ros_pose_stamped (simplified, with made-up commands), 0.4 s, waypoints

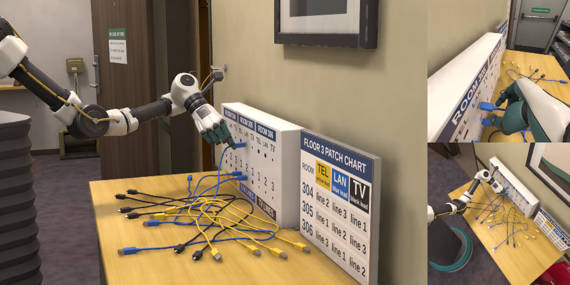R 555 -498 168, 44 -31 -84, -57 -82 0, 8, tips 16 31 124, 15 63 125, 7 43 67, -10 42 59, -22 41 54. Base. Camera -635 -1648 496, 68 70 -19, 71 -70 -2
pose: {position: {x: 0.5551, y: -0.4980, z: 0.1676}, orientation: {x: 0.915, y: -0.289, z: 0.269, w: 0.086}}
gripper: {position: 0.0076}
thumb: {thumb_x: 0.0157, thumb_y: 0.0306, thumb_z: 0.1239}
index: {index_x: 0.0152, index_y: 0.0633, index_z: 0.1251}
middle: {middle_x: 0.0068, middle_y: 0.0431, middle_z: 0.0674}
ring: {ring_x: -0.0096, ring_y: 0.0418, ring_z: 0.0590}
little: {little_x: -0.0220, little_y: 0.0406, little_z: 0.0541}
base: {forward: 0.0000, left: 0.0000, turn_left: 0.000}

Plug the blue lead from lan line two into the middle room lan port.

pose: {position: {x: 0.5549, y: -0.5015, z: 0.1674}, orientation: {x: 0.915, y: -0.289, z: 0.269, w: 0.087}}
gripper: {position: 0.0021}
thumb: {thumb_x: 0.0153, thumb_y: 0.0343, thumb_z: 0.1239}
index: {index_x: 0.0162, index_y: 0.0593, index_z: 0.1251}
middle: {middle_x: 0.0059, middle_y: 0.0432, middle_z: 0.0742}
ring: {ring_x: -0.0096, ring_y: 0.0399, ring_z: 0.0658}
little: {little_x: -0.0215, little_y: 0.0391, little_z: 0.0598}
base: {forward: -0.0001, left: 0.0000, turn_left: 0.000}
